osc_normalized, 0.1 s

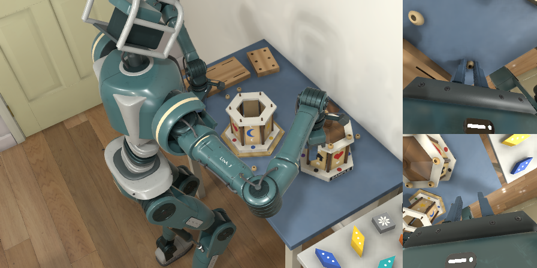R 340 -412 242, 0 0 -100, -42 -91 0, 36. L 283 136 14, 0 0 -100, -84 -54 0, 17. Base. Camera -323 -1111 1413, 28 61 -74, 84 -53 -12

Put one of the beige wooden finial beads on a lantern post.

[0.000, 0.000, 0.000, 0.000, 0.000, 0.000, 0.34, 0.000, 0.000, 0.043, 0.000, 0.000, 0.000, 0.85, 0.000, 0.000, 0.000]
